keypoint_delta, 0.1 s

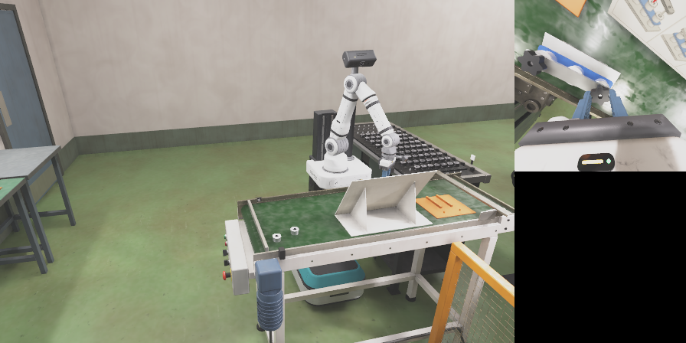R 680 830 1709, 0 100 0, -64 0 -77, 33. Base. Camera 932, -1 41 91, 100 3 0

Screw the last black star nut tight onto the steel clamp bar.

R501500501490501516509500477 B500500500
